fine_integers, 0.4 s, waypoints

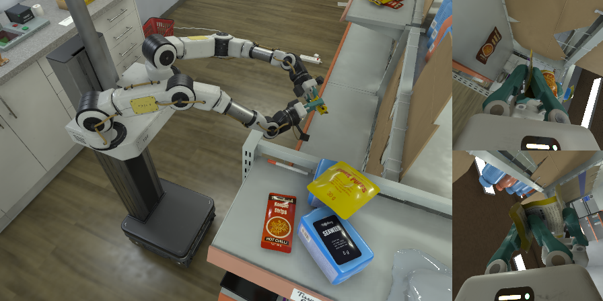R 670 213 244, 67 72 20, -15 40 -91, 1. L 666 241 206, 73 -57 -37, 29 -23 93, 1. Camera 743 -625 961, -30 56 -77, 90 43 -4
67021,21278,24422,-11561,7373,-3022,132,66568,24119,20639,17956,8773,5938,71

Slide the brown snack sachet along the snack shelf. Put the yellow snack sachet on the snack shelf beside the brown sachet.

65368,19280,24302,-12179,7506,-2766,9,66562,24088,20686,17963,8878,6032,0
